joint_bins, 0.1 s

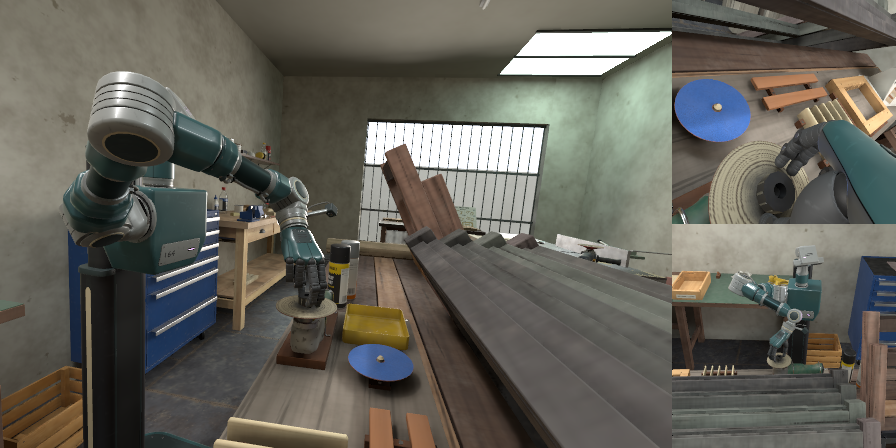R joints 125 27 -117 112 -96 91 -55, 512 -81 139, 1 1 -100, 68 -73 0, 46, tips 15 16 124, 23 77 125, 6 77 125, -10 41 61, -21 39 56. Torso joints 572. Base. Camera 712 -644 354, -26 96 -11, 96 27 7

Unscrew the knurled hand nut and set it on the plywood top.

126 118 125 110 149 141 157 122 128 128 128 128 128 128 128 128 128 128 128 128 128 128 128 127 128 128 128
